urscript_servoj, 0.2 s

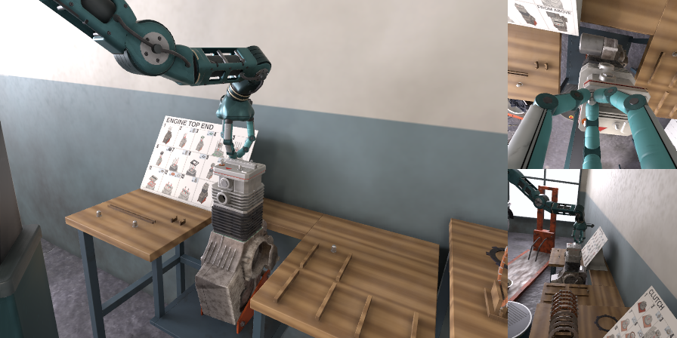R joints 68 47 47 40 -90 93, 346 -479 247, 0 -2 -100, -94 -34 0, 7, tips 0 -12 151, 10 5 151, -11 6 152. Torso joints 831. Base. Camera -464 -230 485, 89 -33 -32, -34 -94 4
servoj([1.1916, 0.8160, 0.8133, 0.6944, -1.5777, 1.6221])
rq_move(243)
set_thumb([0.000, -0.012, 0.151])
set_index([0.010, 0.005, 0.151])
set_middle([-0.011, 0.006, 0.152])
set_torso([0.831])
set_base([0.000, 0.000, 0.0000])

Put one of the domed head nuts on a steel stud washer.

servoj([1.1729, 0.6797, 1.0803, 0.5931, -1.3795, 2.1211])
rq_move(255)
set_thumb([0.000, -0.002, 0.147])
set_index([-0.002, 0.000, 0.145])
set_middle([0.000, -0.001, 0.145])
